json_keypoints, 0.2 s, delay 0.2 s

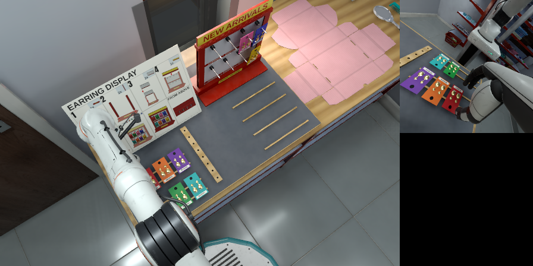R 598 23 69, -1 0 -100, -100 -1 1, 71, tips 21 20 176, 34 112 178, 9 113 178, -14 57 93, -30 55 84. Base. Camera 309 -17 1096, 30 -20 -93, -56 -83 0
{"arm": {"points": [599.1, 22.5, 188.9, 643.7, 23.0, 68.6, 552.7, 22.4, 69.2], "thumb": [21.5, 20.2, 176.5], "index": [33.5, 112.4, 177.7], "middle": [9.1, 112.6, 178.0], "ring": [-13.8, 57.3, 93.2], "little": [-30.0, 55.2, 84.5]}, "base": [0.0, 0.0, 0.000]}

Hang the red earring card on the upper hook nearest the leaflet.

{"arm": {"points": [599.1, 21.8, 180.0, 643.7, 22.2, 59.7, 552.8, 21.7, 60.3], "thumb": [21.8, 20.4, 176.4], "index": [33.5, 112.5, 177.7], "middle": [9.1, 112.3, 177.6], "ring": [-13.8, 57.4, 93.0], "little": [-29.7, 55.6, 84.6]}, "base": [0.1, -0.2, 0.000]}
